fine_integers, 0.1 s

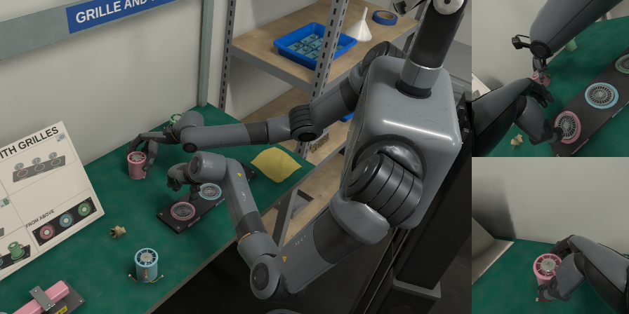R 724 -177 55, 28 54 -80, 88 -47 -1, 56, tips 17 11 123, 27 83 125, 6 83 124, -13 40 67. L 526 -64 95, 2 -2 -100, -84 55 -3, 54, tips 17 -12 123, 27 -82 124, 6 -81 125, -13 -40 66. Camera 221 815 1042, 14 -75 -65, -96 -27 10
72429,-17722,5489,-23098,-13910,-7738,5596,1714,1082,12340,2686,8313,12459,560,8343,12439,-1312,4042,6673,52555,-6399,9487,-14904,27497,-414,5360,1709,-1159,12317,2676,-8196,12444,560,-8143,12453,-1308,-3984,6626

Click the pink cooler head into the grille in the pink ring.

72423,-17723,5480,-23097,-13911,-7736,4835,1714,1482,12340,2686,7813,12459,560,7843,12439,-1314,4042,6684,52552,-6406,9486,-14903,27497,-414,5324,1701,-1190,12315,2685,-8229,12429,560,-8127,12450,-1340,-3957,6556
